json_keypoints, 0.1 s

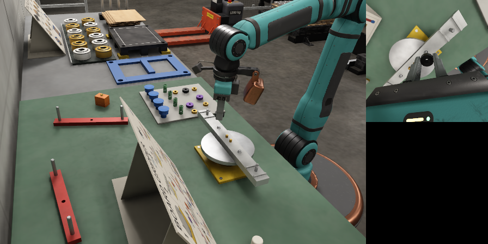R 497 70 128, 0 0 -100, -53 -85 0, 28. Base. Camera 940 796 632, -34 -77 -54, -92 38 4
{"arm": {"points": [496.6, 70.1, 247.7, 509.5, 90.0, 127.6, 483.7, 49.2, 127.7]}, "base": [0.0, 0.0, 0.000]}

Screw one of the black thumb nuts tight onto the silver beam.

{"arm": {"points": [497.5, 74.7, 225.2, 507.2, 92.1, 105.2, 487.2, 57.8, 105.2]}, "base": [-0.1, -0.1, 0.001]}
